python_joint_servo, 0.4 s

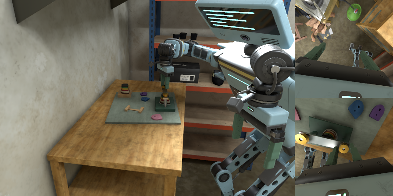R joints 121 82 -79 128 -84 98 -145, 384 -375 110, 0 0 -100, 20 -98 0, 37. L joints 14 116 33 107 118 -95 29, 429 418 243, 0 0 -100, 0 -100 0, 110. Torso joints 334. Base. Camera 786 801 575, -23 -89 -40, -97 25 0
right.servo_j([2.110, 1.424, -1.371, 2.233, -1.460, 1.711, -2.530])
right.gripper.move(0.037)
left.servo_j([0.248, 2.029, 0.577, 1.860, 2.054, -1.652, 0.512])
left.gripper.move(0.110)
torso.move(0.334)
base.move(0.000, 0.000, 0.000)

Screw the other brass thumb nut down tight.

right.servo_j([2.086, 1.423, -1.345, 2.235, -1.464, 1.714, -2.899])
right.gripper.move(0.020)
